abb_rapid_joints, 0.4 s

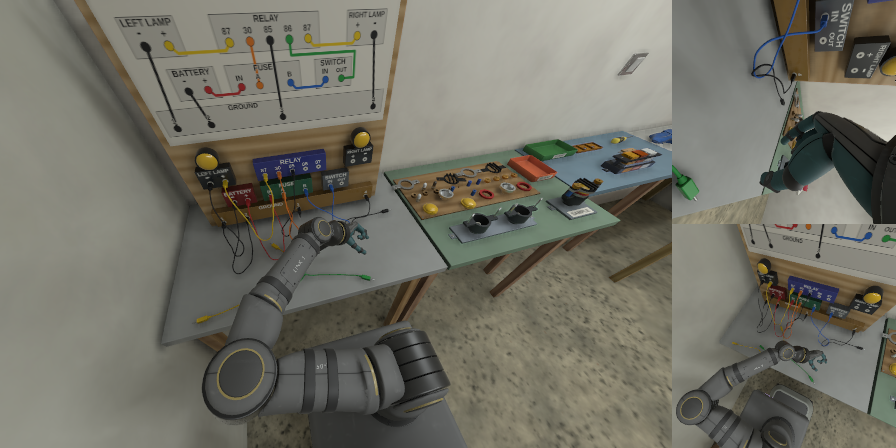R joints -89 75 -90 126 34 41 1, 406 -57 102, -31 -60 -73, 88 -47 1, 30, tips 13 10 104, 13 69 106, 5 36 63. Torso joints 517. Base. Head -15 48. Camera 16 139 668, 65 -17 -74, -26 -97 0
MoveAbsJ [-89.1,74.5,-90.1,126.2,33.5,40.6,0.8], vmax, fine, tool0;
g_MoveTo 29.9;
Set_thumb [12.6,10.0,104.5];
Set_index [12.8,68.6,105.7];
Set_middle [5.3,36.3,62.5];
Set_torso [517.4];
Set_base [0.0,0.0,0.0];
Set_head [-14.9,48.1];

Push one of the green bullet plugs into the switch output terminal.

MoveAbsJ [-102.3,81.4,-82.6,134.8,37.6,44.9,11.2], vmax, fine, tool0;
Set_thumb [12.5,10.1,104.6];
Set_index [12.9,67.9,105.4];
Set_middle [5.4,36.6,62.1];
Set_base [0.1,0.0,0.0];
Set_head [-14.8,48.0];
